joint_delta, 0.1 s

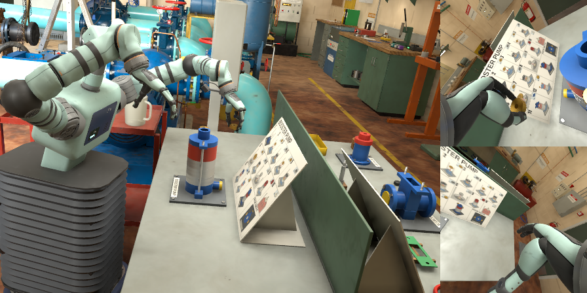R joints 154 99 -92 109 137 -120 95, 469 -331 356, 0 0 -100, 97 -26 0, 81, tips 13 -23 96, 18 100 97, 3 101 98. L joints 123 58 -81 92 111 -79 65, 620 79 223, 0 0 -100, -93 37 0, 14, tips 12 -21 104, 13 -57 105, 6 -38 53. Torso joints 126. Base. Camera 849 -1354 690, -17 92 -36, 97 22 10

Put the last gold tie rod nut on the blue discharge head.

Rt500500500i500500500m500500500 L560439485478520456606486t501486497i502512497m500500500 B500500500
